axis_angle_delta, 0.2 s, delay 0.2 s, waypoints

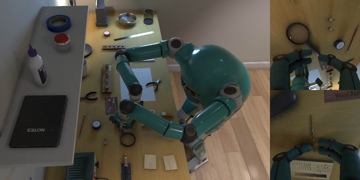R 490 -66 -1, 1 0 -100, -47 -88 -1, 14, tips 0 -16 129, 12 15 130, -12 15 130. L 620 5 98, 0 -31 -95, 72 -65 22, 14, tips 0 16 129, 12 -15 131, -12 -15 131. Base. Camera 1008 780 1294, -36 -58 -73, -86 51 1

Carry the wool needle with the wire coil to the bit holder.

right position: -0.2 0.1 0.1; rotation: 0.18 0.49 -0.85 0.9; gripper: 0.7; thumb: 0.0 0.5 -0.2; index: 0.0 -0.3 -0.1; middle: 0.0 -0.3 -0.1
left position: 0.0 -0.1 -0.1; rotation: -0.08 0.26 0.96 0.7; gripper: 1.5; thumb: 0.0 0.0 0.0; index: 0.0 0.0 0.0; middle: 0.0 -0.1 0.0
base: 0.0 0.0 0.0
